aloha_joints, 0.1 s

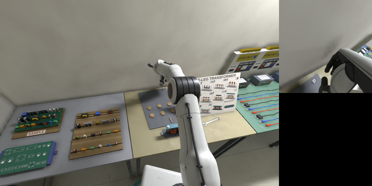R joints -16 59 60 -56 47 68, 874 139 109, 6 3 -100, 82 -57 3, 6, tips 25 47 155, 25 87 157, 8 62 106, -14 57 94, -30 55 85. Torso joints 593. Base. Camera 21 175 859, 67 15 -73, 22 -98 0
[-0.273, 1.033, 1.046, -0.984, 0.822, 1.187, 0.05, 0.025, 0.047, 0.155, 0.025, 0.087, 0.157, 0.008, 0.062, 0.106, -0.014, 0.057, 0.094, -0.030, 0.055, 0.085, 0.593, 0.000, 0.000, 0.000]

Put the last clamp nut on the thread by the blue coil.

[-0.293, 1.150, 0.912, -1.035, 0.931, 1.271, 0.05, 0.025, 0.047, 0.155, 0.025, 0.087, 0.157, 0.008, 0.062, 0.106, -0.014, 0.057, 0.094, -0.030, 0.056, 0.085, 0.593, 0.000, 0.000, 0.000]
